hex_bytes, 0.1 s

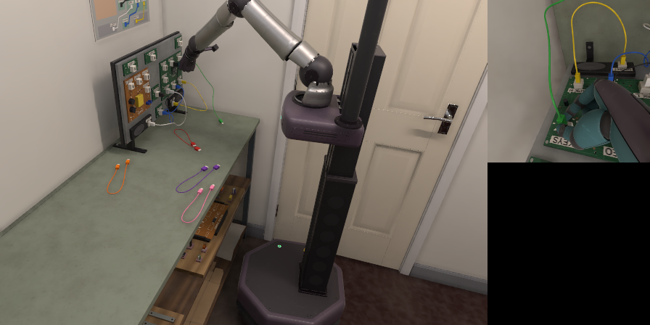R -254 532 1749, -47 6 88, 1 100 -6, 0, tips 18 35 124, 16 57 126, 7 45 62, -10 43 56, -21 42 50. Base. Camera 1667, 4 53 85, 100 -7 0

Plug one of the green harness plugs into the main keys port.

7DF80281683784379BFFF800800800800800800800800800800800800800800800800800800
